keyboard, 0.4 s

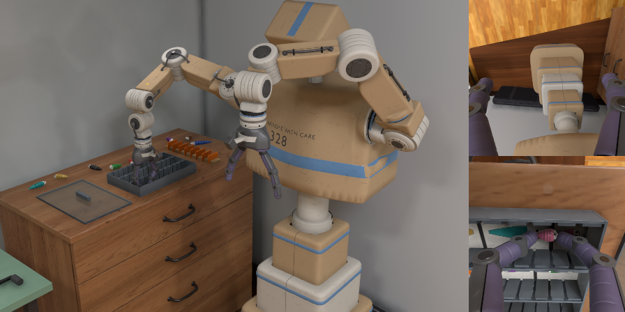R -313 836 1782, 0 100 0, -66 0 -75, 22, tips 0 -19 146, 0 19 147. L 40 562 1199, 0 100 0, -76 0 65, 126, tips 0 75 146, 0 -74 147. Base. Camera 856, 0 38 93, 100 0 0

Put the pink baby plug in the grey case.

R> z7 thumb 0 -6 1 index 0 8 1
